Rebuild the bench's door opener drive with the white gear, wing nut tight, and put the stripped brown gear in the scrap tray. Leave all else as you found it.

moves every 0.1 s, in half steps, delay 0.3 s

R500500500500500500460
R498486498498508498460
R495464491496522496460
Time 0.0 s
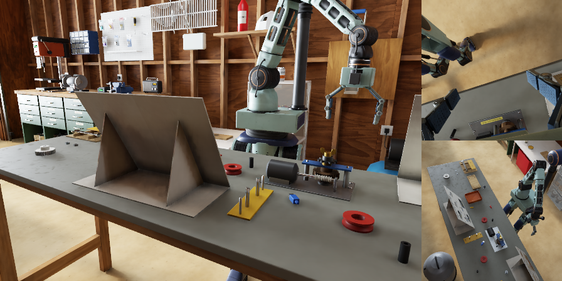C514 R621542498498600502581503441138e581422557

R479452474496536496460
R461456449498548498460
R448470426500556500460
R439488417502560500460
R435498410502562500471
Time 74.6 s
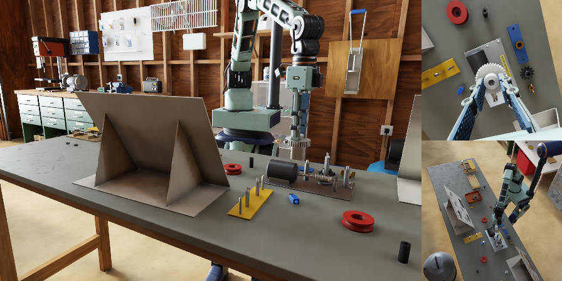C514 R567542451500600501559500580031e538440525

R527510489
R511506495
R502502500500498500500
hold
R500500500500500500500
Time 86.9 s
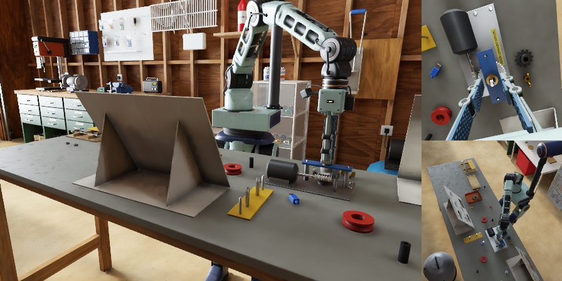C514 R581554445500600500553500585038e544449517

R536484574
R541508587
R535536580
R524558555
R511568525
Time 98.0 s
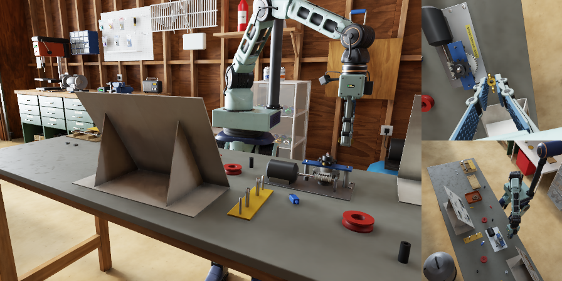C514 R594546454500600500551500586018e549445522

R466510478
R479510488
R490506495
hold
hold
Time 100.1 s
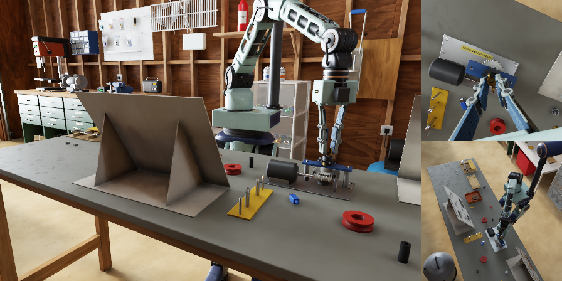C514 R581551446500600500599500487018e551447521

R502504500500612498500
R502504500500610498500
R502504498500612500500
R502504498500610500500
R502504498500614500500
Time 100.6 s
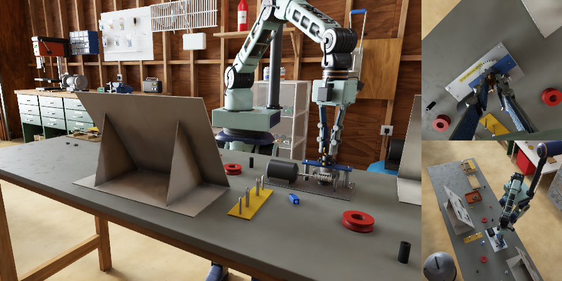C514 R581551446500600500539500408018e558447524

R502502498500610500500
R502502498500612500500
R502502496500612500500
R500502496500606500500
R500502496500566500500
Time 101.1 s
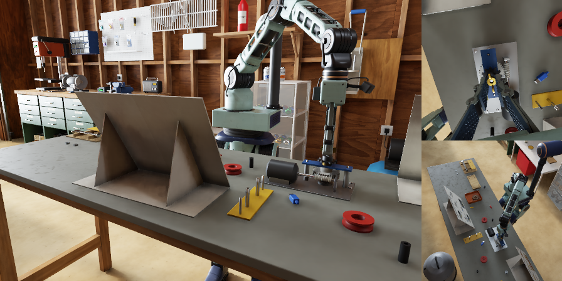C514 R581551446500600500442500418018e565448526

hold
hold
hold
R500502496498502500533
hold
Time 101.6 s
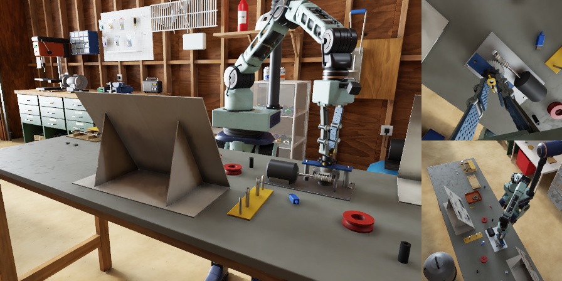C514 R581551446500600500410500457018e569450527

R500502496500500500500
hold
hold
hold
R500500502500476500500
R500500500500430500500
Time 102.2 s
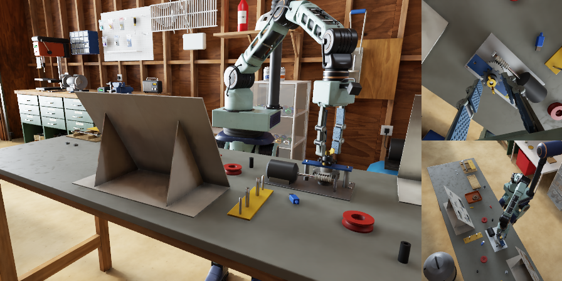C514 R581551445500600500410500457051e569450527

R500500500500398500500
R500500500500390500500
R500498500500390500500
R500500500500388500500
R500500500500390500500
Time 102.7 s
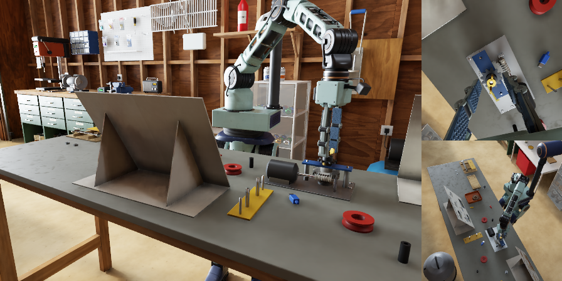C514 R581551445500600500445500416051e565448525

R500500500500388500500
R500500500500388500500
R500500500500390498500
R500500500500388498500
R500498500500388500500
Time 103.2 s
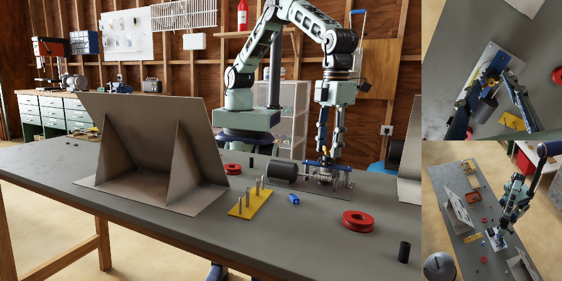C514 R581551445500600500545500411051e557447523

R500500500500388500500
R502500500500388500500
R500500500500388500500
R500500500500390500500
R500500500500388500500
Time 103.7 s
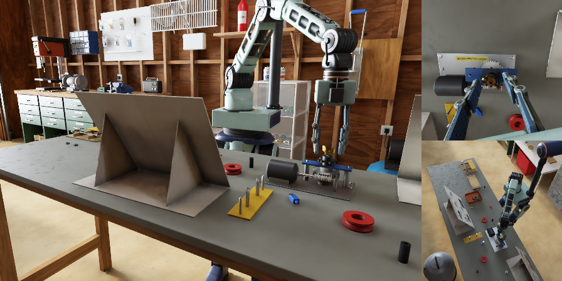C514 R581551445500600500600500494051e550447520

R500500500500390500500
R500500500500390500500
R500500500500390500500
R500500500500388500500
R500500500498388500500
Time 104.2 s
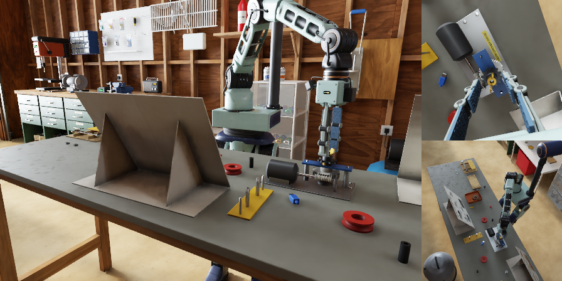C514 R581551445500600500555500584051e543449518

R500500500498390500500
R500500500500390500500
R500500500500388500500
R500500500500388500500
R500500500500390500500
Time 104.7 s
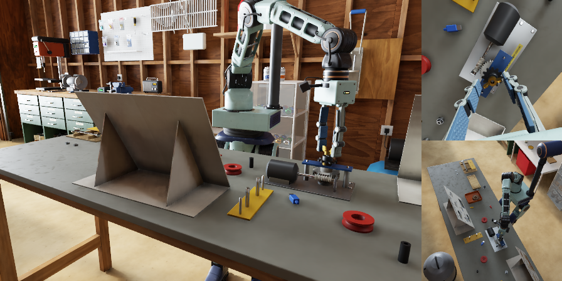C514 R581551446500600499455501589051e536451515

R500500500500390500500
R500500500500390500500
R500500500498390500500
R500500500498416500460
R500502500500458500460
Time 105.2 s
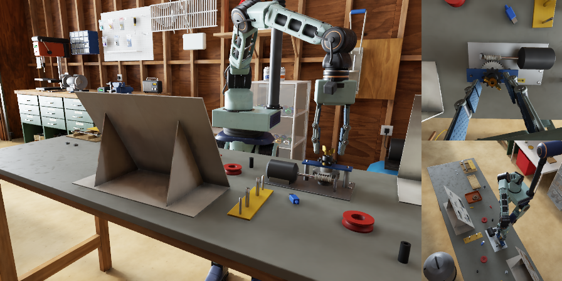C514 R581551446500600500400500505051e529455512

R502500500500488500460
R502500500500500500460
R500500500500502500470
hold
hold
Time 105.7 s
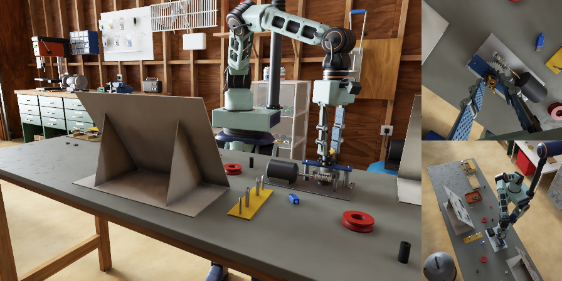C514 R581551445500600500410500457023e527457511

hold
hold
hold
R500500500500546500500
R500500500500592500500
R500500500502608500500
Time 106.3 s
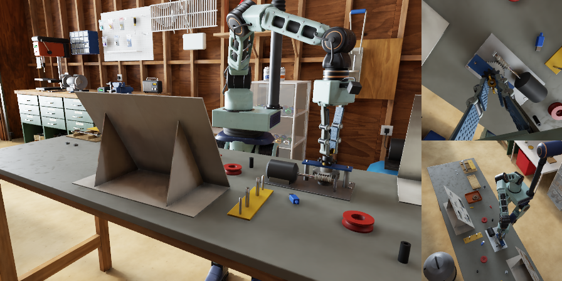C514 R581551445500600500409500458018e527457511

R502502500502612500500
R502502500500612500500
R502502500500612500500
R504502500500612500500
R504502500500612500500
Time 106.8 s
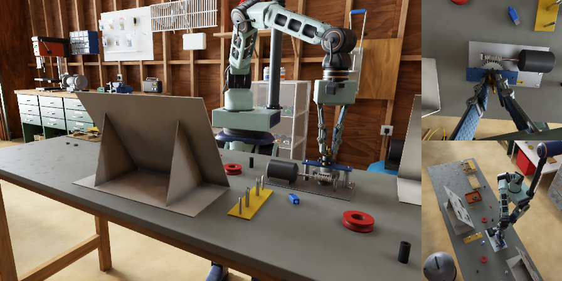C514 R581551445500600500409500541018e533453513

R504502500500610500500
R504502498500610500500
R504502498500612500500
R504502496500612500500
R504502496500614498500
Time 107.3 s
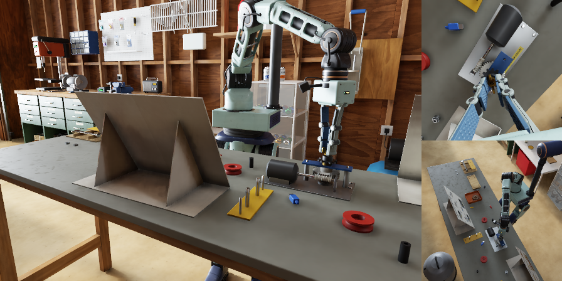C514 R581551446500600500490500599018e540449517

R504502496500612498500
R505502494498612500500
R505502494498612500500
R503502494498612500500
R503502494500612500500
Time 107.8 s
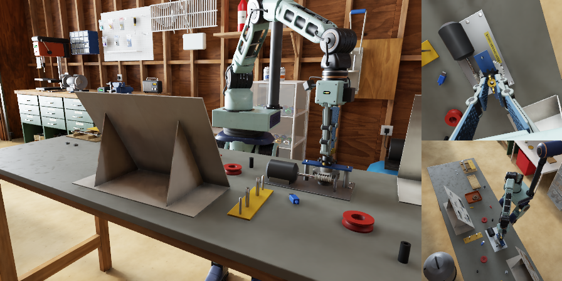C514 R581551446500600500581500559018e547448520

R501502494500612500500
R501502494498612500500
R499502494498612502500
R499504494498612502500
R498504496498612502500
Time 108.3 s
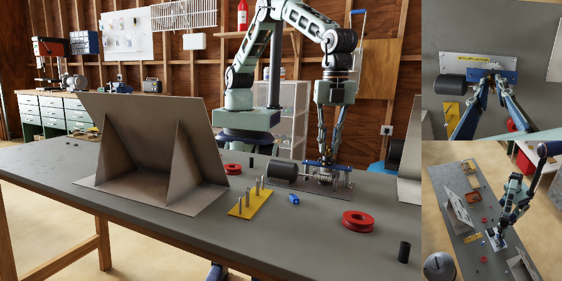C514 R581551446500600501591500460018e554447522

R496504496500612502500
R496504496500610500500
R496504498500612502500
R496504498500612502500
R496504498500612502500
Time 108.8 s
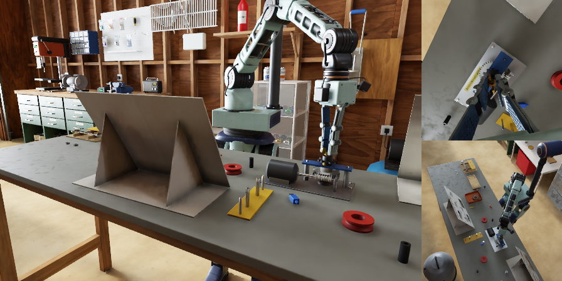C514 R582551446501600500510500401018e561448524

R496504500500612502500
R496504500500604502500
R498504500502564500500
R498504500502524500500
R498504500500504502500
